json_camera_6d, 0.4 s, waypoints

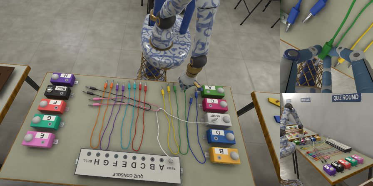R 265 -33 918, -2 47 88, -100 1 -3, 13, tips 0 -18 146, 10 8 144, -10 8 144. Base. Camera 844, 3 -49 -87
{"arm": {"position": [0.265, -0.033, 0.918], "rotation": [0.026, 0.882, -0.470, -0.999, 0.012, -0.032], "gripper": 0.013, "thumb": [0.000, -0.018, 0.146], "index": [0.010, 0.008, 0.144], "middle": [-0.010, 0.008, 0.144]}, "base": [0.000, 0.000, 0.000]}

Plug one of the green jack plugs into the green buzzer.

{"arm": {"position": [0.316, -0.037, 0.808], "rotation": [0.285, 0.595, -0.752, -0.955, 0.242, -0.171], "gripper": 0.000, "thumb": [0.000, 0.000, 0.137], "index": [-0.003, -0.004, 0.135], "middle": [0.002, -0.005, 0.135]}, "base": [0.000, 0.000, 0.000]}
